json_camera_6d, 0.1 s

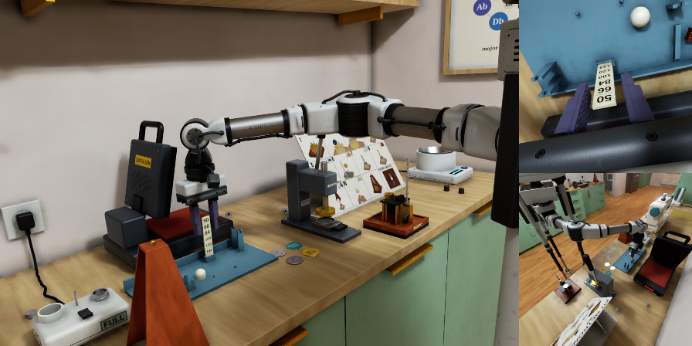R -128 128 960, 7 96 26, -75 22 -62, 36. Camera 446, -7 -97 -24
{"arm": {"position": [-0.128, 0.128, 0.960], "rotation": [0.654, 0.152, -0.741, -0.753, 0.218, -0.621], "gripper": 0.036}}

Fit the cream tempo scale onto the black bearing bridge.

{"arm": {"position": [-0.128, 0.128, 0.960], "rotation": [0.654, 0.152, -0.741, -0.753, 0.217, -0.621], "gripper": 0.003}}
